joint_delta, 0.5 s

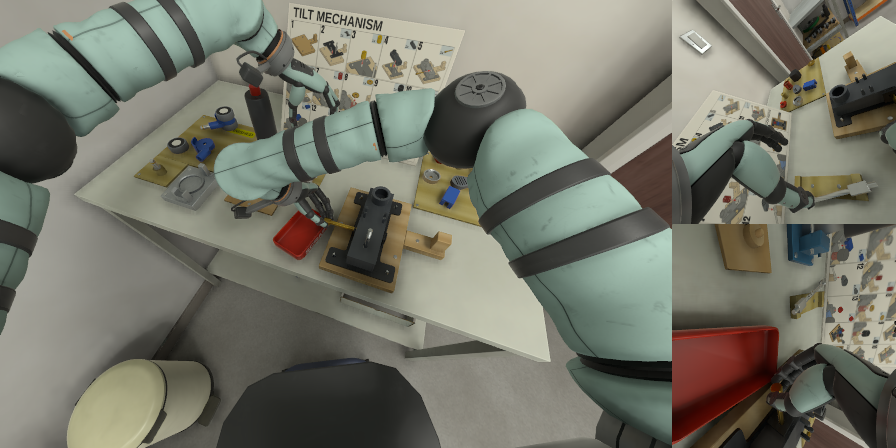R joints 115 19 -97 83 137 -136 140, 481 -25 37, -42 -52 -75, 90 -35 -26, 9, tips 13 27 104, 20 49 105, 6 49 106. L joints 110 35 -74 57 139 -77 -16, 643 -13 160, 0 1 -100, -18 98 1, 65, tips 13 -1 105, 20 -78 106, 5 -78 105. Torso joints 136. Base. Head -6 42. Camera 217 -8 441, 53 -8 -85, -10 -99 3

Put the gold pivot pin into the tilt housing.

R498573494616495509539491t500513496i499496499m499491496 L501501500501500499501501t500500500m500500500 T499 E500500
